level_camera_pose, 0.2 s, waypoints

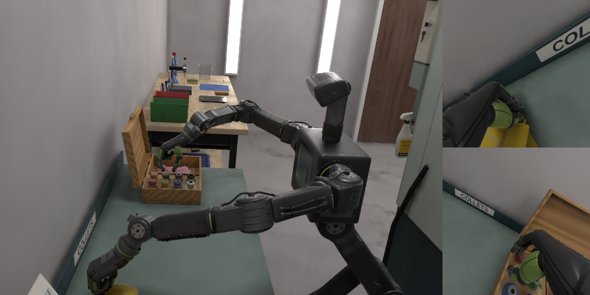R -165 633 1434, -5 98 -22, -99 -7 -8, 26, tips 15 26 124, 24 67 125, 6 67 125, -10 40 66, -22 39 59. L -273 772 892, -1 100 -1, 96 1 28, 0, tips 15 -38 126, 24 -48 125, 7 -50 127, -10 -40 66, -22 -39 59. Base. Camera 792, 2 35 94, 100 -7 0
R459658608495598478401493492026t500500500i500500500m500500500r500500500l500500500 L432693473499600499596501528000t500500500i500500500m500500500r500500500l500500500 B500500500

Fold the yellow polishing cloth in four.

R459658608495597478401493492026m500501500l501501499 L432692473t500493499i499502499m499503498r500500499
